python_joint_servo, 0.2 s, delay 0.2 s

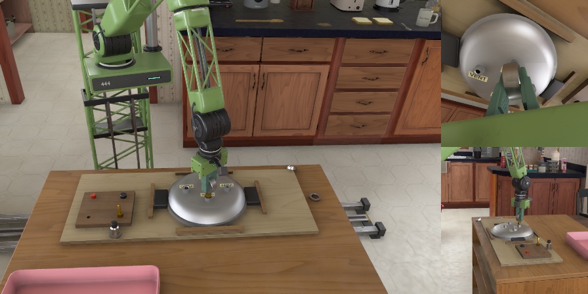R joints -11 51 106 0 23 168, 835 147 99, 0 0 -100, 38 -92 0, 19. Torso joints 816. Base. Camera 1705 -204 889, -76 34 -55, 38 93 4
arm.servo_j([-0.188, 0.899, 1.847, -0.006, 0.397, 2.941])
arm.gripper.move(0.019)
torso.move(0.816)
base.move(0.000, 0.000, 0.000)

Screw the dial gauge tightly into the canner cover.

arm.servo_j([-0.188, 0.899, 1.847, -0.006, 0.397, 2.980])
arm.gripper.move(0.059)
